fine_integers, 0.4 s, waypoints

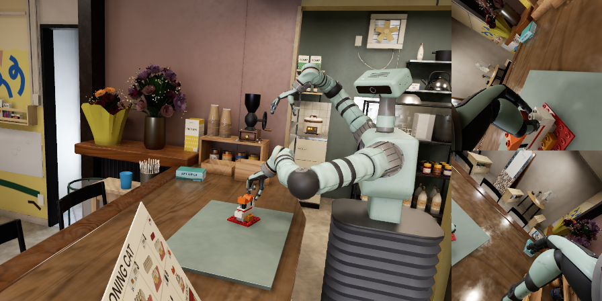R 421 -104 420, 0 0 -100, 100 0 0, 81, tips 13 -10 103, 18 89 104, 3 90 105. L 475 156 100, 7 20 -98, -94 33 0, 8, tips 13 -25 104, 13 -53 105, 6 -38 53. Base. Camera 215 1400 526, 29 -94 -19, -95 -31 6
42063,-10380,42046,-22182,-22205,-22,8060,1260,-1033,10330,1784,8897,10428,338,8962,10529,47505,15552,10049,-17164,24143,1764,823,1286,-2468,10422,1309,-5301,10515,556,-3801,5316,0,0,0

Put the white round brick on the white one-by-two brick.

42059,-10405,42042,-22178,-22202,-31,8060,1258,-1031,10331,1785,8896,10429,337,8961,10529,47145,14566,17651,-17576,24742,1076,1935,1286,-1768,10422,1309,-6101,10515,555,-3803,5832,-9,-3,1
